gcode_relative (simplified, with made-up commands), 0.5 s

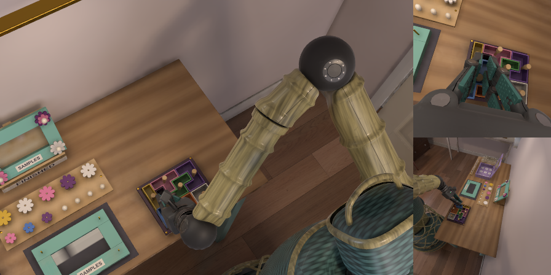R 418 286 95, 62 10 -78, 15 -99 0, 12. Camera 19 475 1532, 34 -23 -91, -37 -92 10

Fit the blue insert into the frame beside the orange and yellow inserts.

G91 G1 X0.0 Y-0.7 Z-2.9 A-0.5 B-0.1 C0.0 S0.2
